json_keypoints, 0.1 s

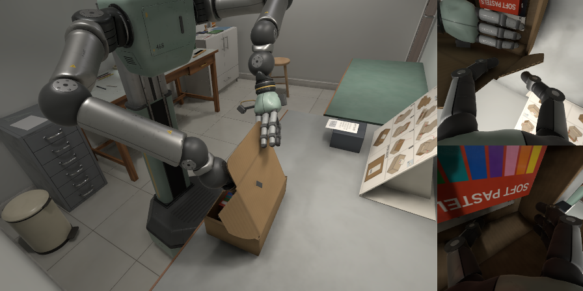R 625 -166 836, 21 63 -75, -35 76 54, 90, tips 0 -57 145, 23 52 147, 0 51 147, -23 51 147. L 615 -82 976, 41 -35 -84, -13 89 -43, 106, tips 0 29 145, 23 -28 147, 0 -94 136, -23 -95 135. Base. Camera 874 -616 1388, -55 61 -58, 78 62 -9
{"right": {"points": [599.5, -241.4, 925.1, 644.3, -207.6, 805.5, 605.2, -123.6, 865.6], "thumb": [0.0, -56.7, 144.7], "index": [23.0, 51.6, 146.9], "middle": [0.0, 51.4, 147.0], "ring": [-23.0, 51.3, 146.6]}, "left": {"points": [566.0, -40.2, 1077.2, 607.1, -25.9, 949.0, 623.5, -138.0, 1003.2], "thumb": [0.0, 28.9, 144.7], "index": [23.0, -28.0, 146.8], "middle": [0.0, -94.4, 135.7], "ring": [-23.0, -94.5, 135.3]}, "base": [0.0, 0.0, 0.000]}

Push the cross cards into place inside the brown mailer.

{"right": {"points": [598.5, -241.7, 926.6, 642.7, -207.0, 807.6, 604.5, -124.8, 866.4], "thumb": [0.0, -54.4, 144.7], "index": [23.0, 51.9, 146.9], "middle": [0.0, 51.8, 146.9], "ring": [-23.0, 51.6, 146.6]}, "left": {"points": [565.4, -40.2, 1077.7, 606.5, -25.7, 949.4, 622.9, -138.0, 1003.8], "thumb": [0.0, 29.5, 145.2], "index": [23.0, -27.9, 146.7], "middle": [0.0, -93.7, 136.1], "ring": [-23.0, -94.1, 135.5]}, "base": [-0.1, -0.2, 0.000]}
